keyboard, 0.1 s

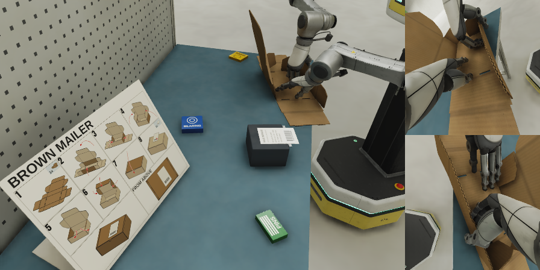R 431 663 1209, 41 85 34, -66 53 -53, 34, tips 14 22 133, 24 72 134, 6 72 133, -11 76 131. L 377 683 1018, 2 100 -6, 37 -6 -93, 53, tips 26 -88 116, 37 -152 108, 6 -164 113, -24 -154 108. Base. Camera 1540, 0 63 77, 100 0 0

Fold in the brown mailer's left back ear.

R> x4 thumb 0 2 0 index 0 -1 0 L> d6 r4 s12 e1 x1
